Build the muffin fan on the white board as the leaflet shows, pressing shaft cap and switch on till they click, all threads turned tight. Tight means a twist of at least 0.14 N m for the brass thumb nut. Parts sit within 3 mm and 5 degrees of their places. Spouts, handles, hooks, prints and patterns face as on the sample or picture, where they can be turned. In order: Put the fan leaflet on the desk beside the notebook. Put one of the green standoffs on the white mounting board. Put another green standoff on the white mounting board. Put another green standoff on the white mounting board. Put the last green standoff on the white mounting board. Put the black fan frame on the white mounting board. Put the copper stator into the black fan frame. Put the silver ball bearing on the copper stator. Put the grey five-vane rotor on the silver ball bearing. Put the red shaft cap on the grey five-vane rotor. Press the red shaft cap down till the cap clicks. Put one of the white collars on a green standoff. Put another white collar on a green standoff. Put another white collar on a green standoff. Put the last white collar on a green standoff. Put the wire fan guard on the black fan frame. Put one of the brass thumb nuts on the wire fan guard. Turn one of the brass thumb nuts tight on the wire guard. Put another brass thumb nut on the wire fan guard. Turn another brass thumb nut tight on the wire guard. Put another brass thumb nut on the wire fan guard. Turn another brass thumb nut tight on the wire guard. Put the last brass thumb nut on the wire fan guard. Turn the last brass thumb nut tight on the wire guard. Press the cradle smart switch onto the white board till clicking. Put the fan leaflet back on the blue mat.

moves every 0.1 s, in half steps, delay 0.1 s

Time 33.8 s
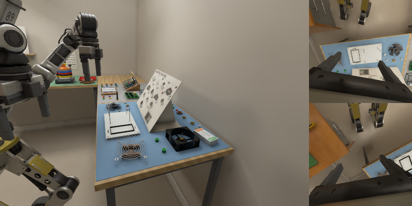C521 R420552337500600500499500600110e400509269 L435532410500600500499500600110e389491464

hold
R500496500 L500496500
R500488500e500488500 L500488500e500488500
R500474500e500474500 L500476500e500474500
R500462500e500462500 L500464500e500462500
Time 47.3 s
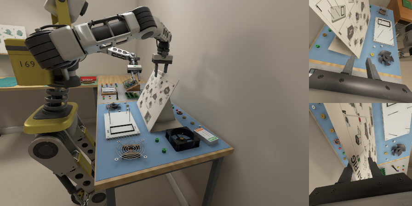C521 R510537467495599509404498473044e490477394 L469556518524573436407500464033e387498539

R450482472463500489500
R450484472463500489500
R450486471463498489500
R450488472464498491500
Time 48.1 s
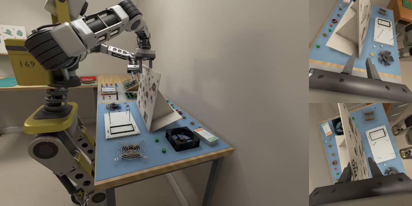C521 R490531456510591459404498472044e475470408 L469556518524573436407500464033e387498539

R492498497
hold
hold
R500500500500500500460
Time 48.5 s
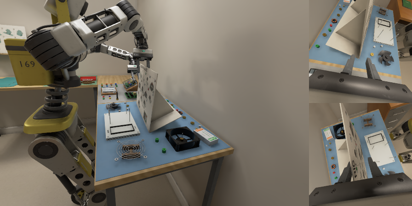C521 R487530455511588453404497473044e473470410 L469556518524573436407500464033e387498539

R500500500500500500460
R500500500500500500460
R500500500500500500489
hold
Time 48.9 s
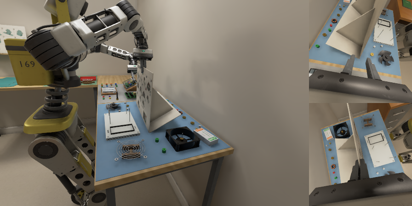C521 R487530455511588453404497472003e473470410 L469556518524573436407500464033e387498539

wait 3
R500480500
R500458500
R502428495
R507410484
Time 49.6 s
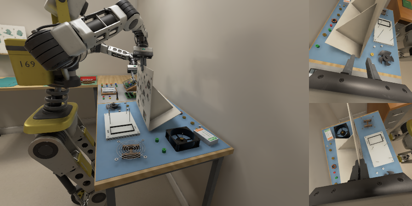C521 R487526455511588453404497473003e473469410 L469556518524573436407500464033e387498539

R523424461
R537452436e514448438
R546478415e518446422
R550492405e516448416
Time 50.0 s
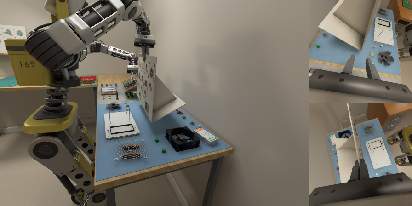C521 R492512447511588453404497472003e473460402 L469556518524573436407500464033e387498539

R551500400e513458415 Le498508501
R552502399e515470414
R551502402
R553500401
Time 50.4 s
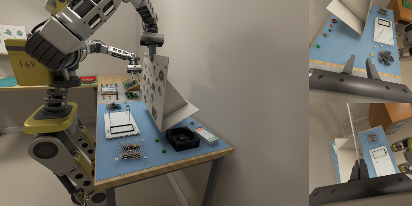C521 R502511426511588453404497472003e476451383 L469557518524573436407500464033e387499539

R553500401
R551502402
R551502402e517508413
R551500402
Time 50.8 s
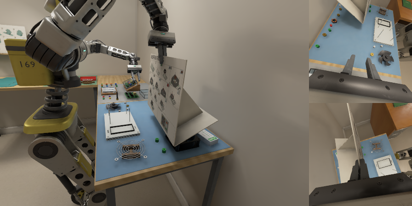C521 R514512402511588453404497472003e481450360 L469556518524573436407500464033e387499539

R553502401
R551502402
R551500402
R551500402
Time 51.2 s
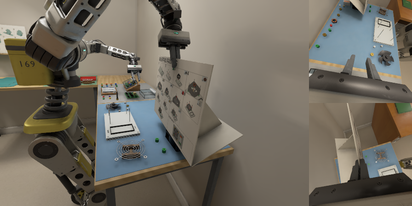C521 R524513383511588453404497472003e482453347 L469556518524573436407500464033e387499539

R553502401e504536429
R551502402
R551502402
R552500404e500540446
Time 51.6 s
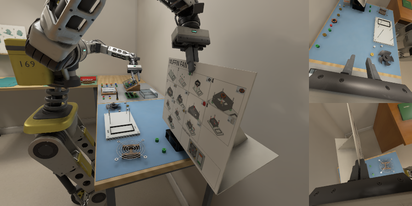C521 R535514361511588453404497472003e482459333 L469556518524573436407500464033e387499539

R551500402e501546448
R547504397e497540454
R538504396e493540455
R532506397e491540456
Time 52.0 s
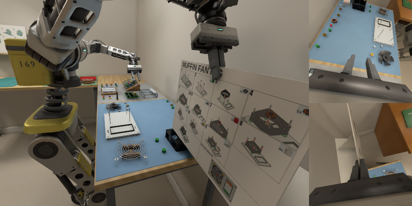C521 R545514340511588453404497472003e482468322 L469556518524573436407500464033e387499539

R527510395e487542456
R520510393e486538458
R510512390e481540458
R502514392e475536458
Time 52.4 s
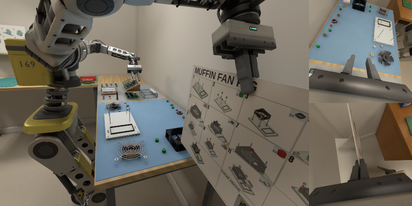C521 R551517316511588453404497472003e479477313 L469556518524573436407500464033e387499539

R493516391e473536459
R487516393e469536461
R479518394e469544461
R473520394e466540462
